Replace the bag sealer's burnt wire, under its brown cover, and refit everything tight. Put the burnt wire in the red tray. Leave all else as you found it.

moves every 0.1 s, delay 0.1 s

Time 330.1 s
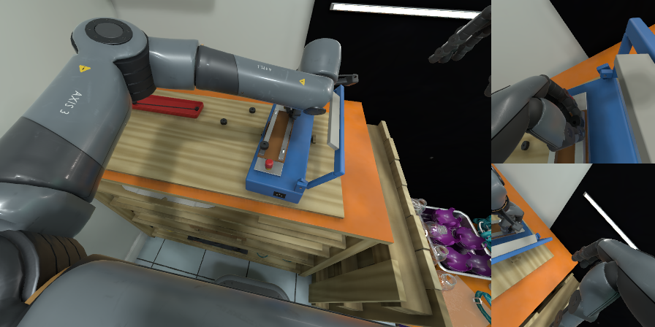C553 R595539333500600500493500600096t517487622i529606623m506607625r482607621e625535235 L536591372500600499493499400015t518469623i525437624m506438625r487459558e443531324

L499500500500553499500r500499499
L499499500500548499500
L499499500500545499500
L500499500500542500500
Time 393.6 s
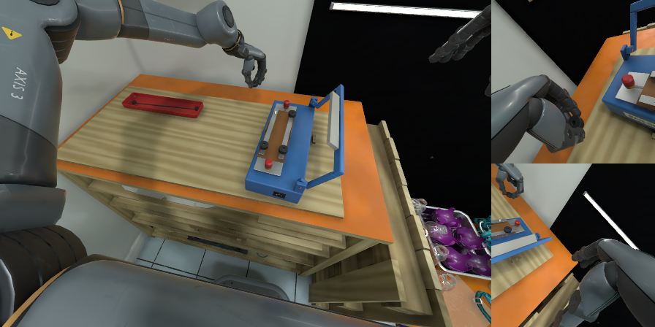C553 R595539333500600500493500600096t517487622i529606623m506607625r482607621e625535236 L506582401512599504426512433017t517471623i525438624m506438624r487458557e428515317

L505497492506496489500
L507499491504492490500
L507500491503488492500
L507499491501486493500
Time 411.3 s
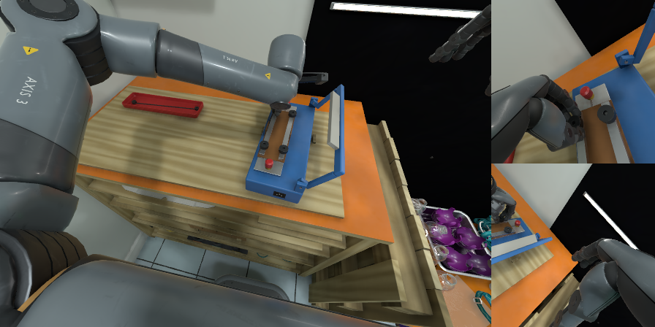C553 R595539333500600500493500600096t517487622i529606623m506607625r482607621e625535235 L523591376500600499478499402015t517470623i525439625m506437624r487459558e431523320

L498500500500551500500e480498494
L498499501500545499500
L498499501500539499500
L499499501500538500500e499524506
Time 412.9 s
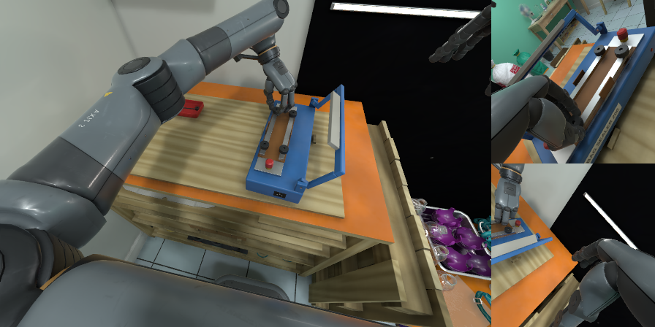C553 R595538333500600500493500600096t517487622i529606623m506607625r482607621e625535236 L522590376500600500427500569015t518469623i525438625m506437624r486457557e457544324

Lt500491498i500506499m500504499
L500499501500499500500t501500500i500499500m500499500r500501501
L500499501500498500500t500501500
L500500500500498500500t500501500i500499500m500499500
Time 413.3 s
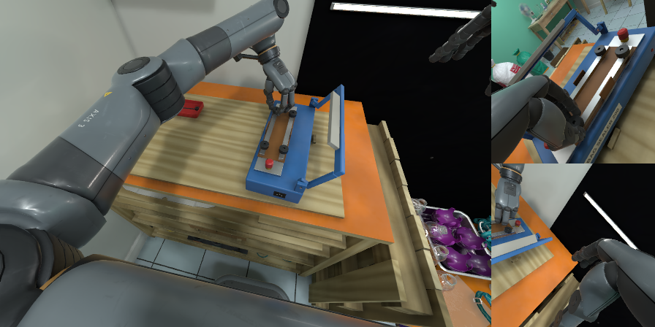C553 R595538333500600500493500600096t517487622i529606623m506607625r482607621e625535236 L522590377500600501426500568019t518471624i525436625m506435625r487458557e456544324

L500500500500487500500t500502500i500499500m500499500
L500500500500471500500t500503500i500497500m500497500e454502503
L499500500499458500500t500504499i500496499
L499500499499450499500t500502499i500496499
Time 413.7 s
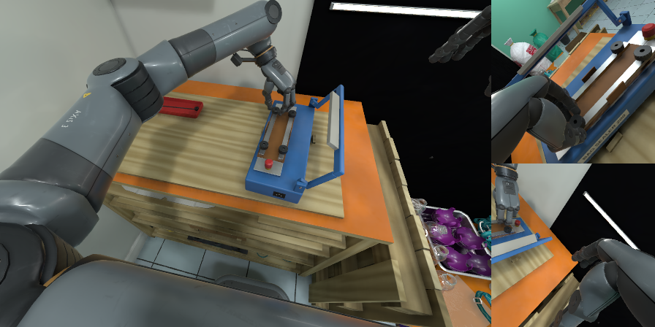C553 R595539333500600500493500600096t517487622i529606623m506607625r482607621e625536235 L522590376499600501410499543023t518473624i525433625m506433625r487458557e446545325

L500500498500450499500t500501500e453483492
L501500498500455499500t499500500i500499500r500501504
L501500499500457499500r500501505e479474492
L501500500500459499500t499500500i500501500r500501505
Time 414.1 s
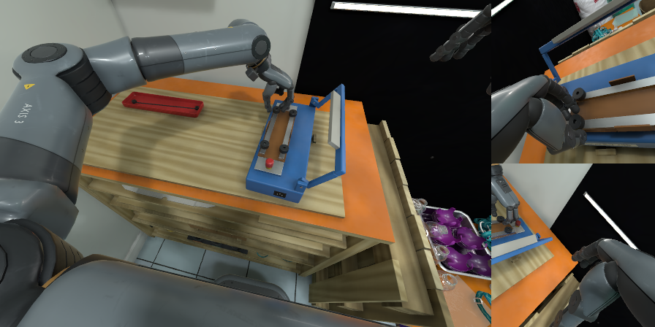C553 R595538333500600500493500600096t517487622i529606623m506607625r482607621e625535236 L522590376500600500406500465027t517475623i526431625m506432625r487459560e424535321

L500500500500460499500m500499500r500501505e497480496
L500501499500458500500r500501504
L501500500500455500500r500500503
L502500501500451500500
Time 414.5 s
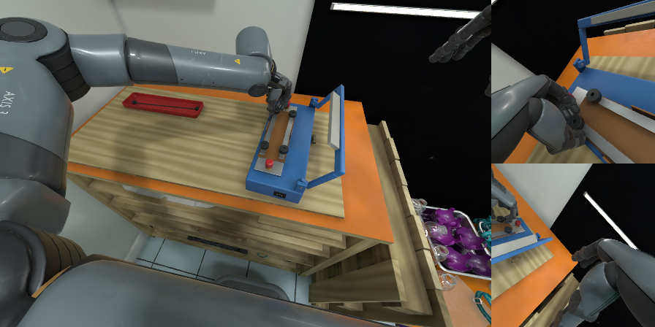C553 R595538333500600500493500600096t517487622i529606623m506607625r482607621e625535236 L522591376500600499445499416027t517475623i526431625m506431625r487460566e426530320

L501499501500448500500e531496507
L501500501500446500500
L501500501501445500500e546500506
L500500501500446501500
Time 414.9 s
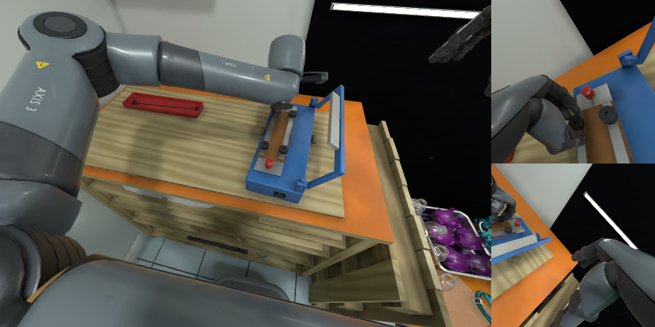C553 R595539333500600500493500600096t517487622i529606623m506607625r482607621e625535236 L523591376502600500522499402027t517475623i526431625m506431625r487460566e441529323

L500499501499445501500e553505500
L500500500499446501500
L500501499499450501500e553504492
L500501498499458501500e548494487
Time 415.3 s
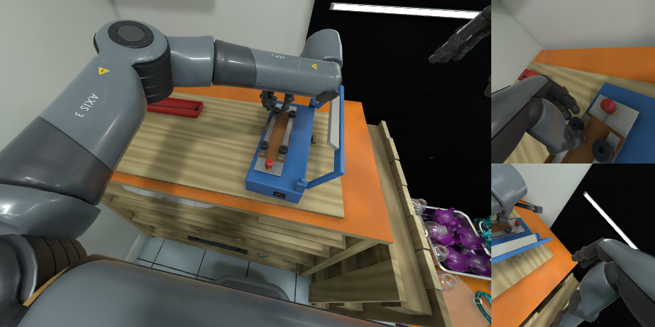C553 R595539333500600500493500600096t517487622i529606623m506607625r482607621e625535236 L522591377501600500580499440027t517475623i526431625m506431625r487460566e457532323

L501498498500476501500
L500498499500492500500
L499500500
hold
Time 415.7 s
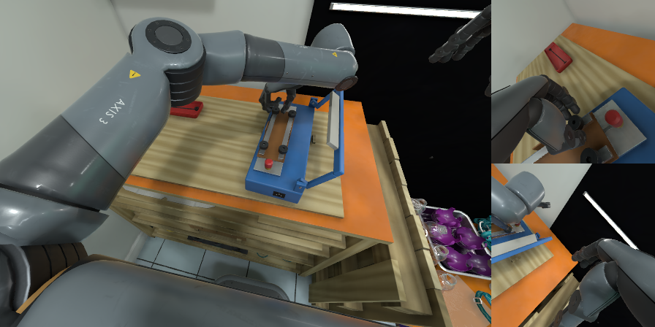C553 R595539333500600500493500600096t517487622i529606623m506607625r482607621e625535236 L523591377501600500595499468027t517475623i526431625m506431625r487460566e470531320

Lt500497500i500503500m500504500
Lt500496500i500504500m500505500
Lt500496500i500504500m500505500
Lt500496500i500505500m500505500
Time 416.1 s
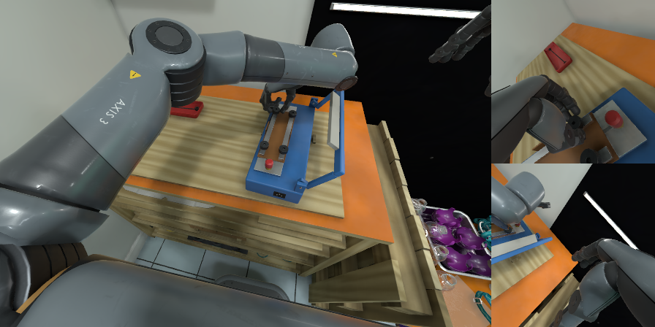C553 R595539333500600500493500600096t517487622i529606623m506607625r482607621e625535236 L523591377501600500594499467020t517472623i525435625m506435625r487460566e470531320

Lt500499500i500505500m500503500
Li500501500m500501499
Lt501491498i500503499m500504498r500500499
Lt501484496i500506498m500507497r500500497
L500500499500504500500t502481494i499508497m500509496
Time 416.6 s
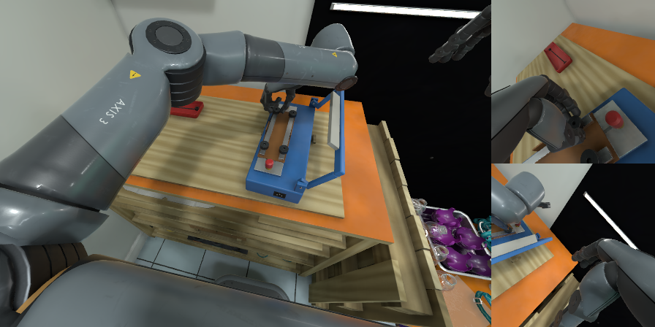C553 R595539333500600500493500600096t517487622i529606623m506607625r482607621e625535236 L523591377501600500594499467018t517472624i525436625m506437625r487460566e471531320

L499500500500521500500r500500497
L499500500500538500500t502482494i499510497m500510496r500500497e464483506
L499499500500547500500
L499500500500552500500r500500497
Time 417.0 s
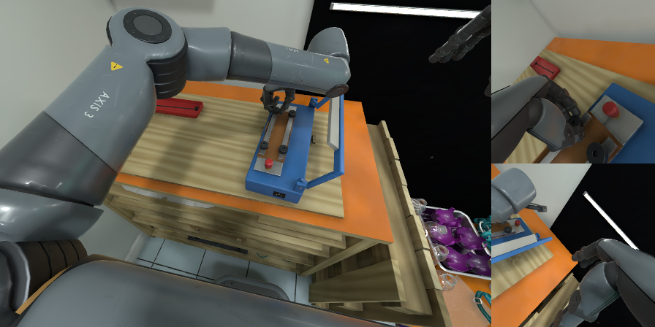C553 R595539333500600500493500600096t517487622i529606623m506607625r482607621e625535236 L523591377500600499580499440015t517469623i525437624m506438624r487459562e462527321

L499500500500554499500e448489500
L499500500500554499500t501481494r500499497
L499500500500554500500
L499500500500553500500e458502494
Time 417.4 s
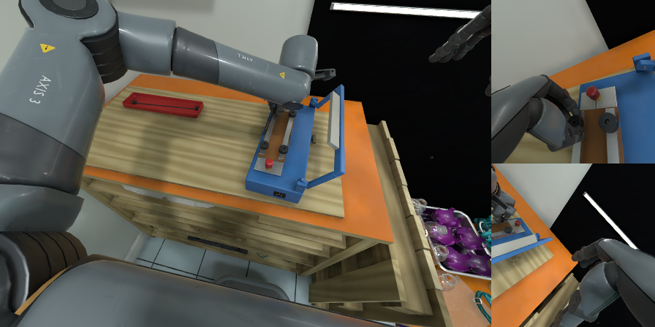C553 R595538333500600500493500600096t517487622i529606623m506607625r482607621e625535236 L523591376500600499512499401015t518470623i525438624m506438624r487459559e441522322

L499500500500553499500r500499499
L498500500499551499500e477499494
L498500501500546499500
L499500501500540499500
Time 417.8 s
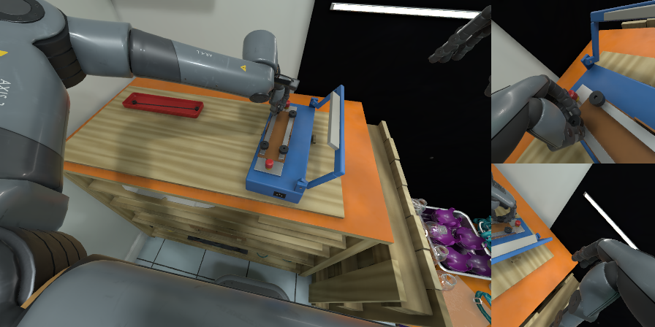C553 R595539333500600500493500600096t517487622i529606623m506607625r482607621e625535235 L523591376500600499431499427015t518469623i525437625m506438624r487458557e426523319

L499500501500538500500e499520505
L500500502500539500500e503538509
L500499501500541500500e511547511
L499500502499544500500e524543510
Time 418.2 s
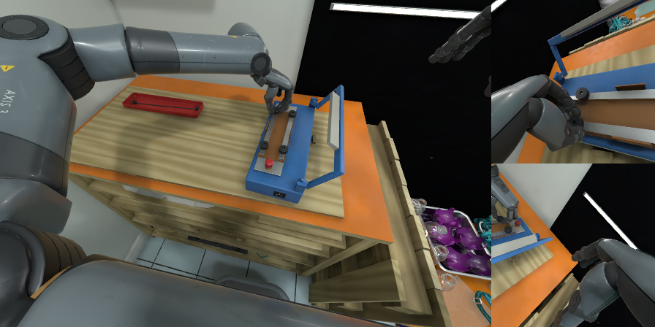C553 R595539333500600500493500600096t517487622i529606623m506607625r482607621e625535236 L523591376499600500404500471015t518469623i525437625m506438624r487458557e426532321

Re500500500 L499500502499550500500
L499500502499551500500
L500500502499547500500t499482494r500499499
L500500501499536500500
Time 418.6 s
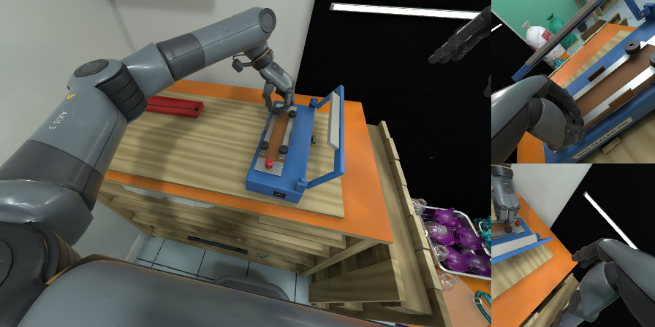C553 R595539333500600500493500600096t517487622i529606623m506607625r482607621e625535236 L522591376500600501409500541015t518469623i525437625m506438624r487458557e442545325

L500500500500517500500
hold
hold
hold
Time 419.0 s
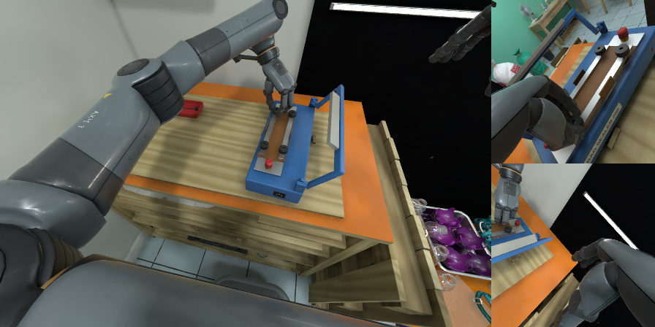C553 R595539333500600500493500600096t517487622i529606623m506607625r482607621e625535236 L522591377501600501427500568015t518469623i525437625m506438624r486457556e456545324

Lt500490497i500506498m500505498
L500499500500499500500t500499500i500501500m500501500
L500499500500498500500t500501500i500499500m500499500
L500499501500495500500t500501500i500498500m500499500
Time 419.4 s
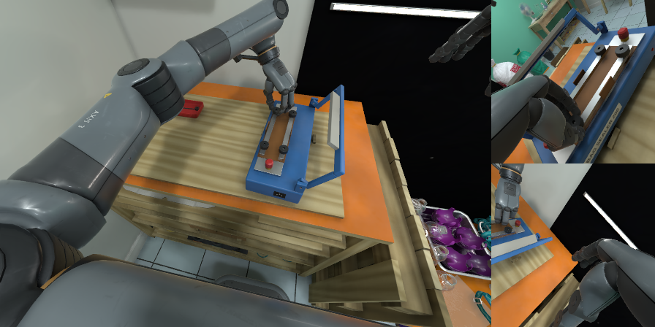C553 R595539333500600500493500600096t517487622i529606623m506607625r482607621e625535236 L522590376501600501426500568017t518470624i525436625m506437625r486457556e455545324

L500500501500482500500t500501500i500498500m500498500e472499502
L500500500499466500500t500502500i500498500m500498500
L499500499499454500500t500504500i500497500m500496500
L499500498500448500500e444489493
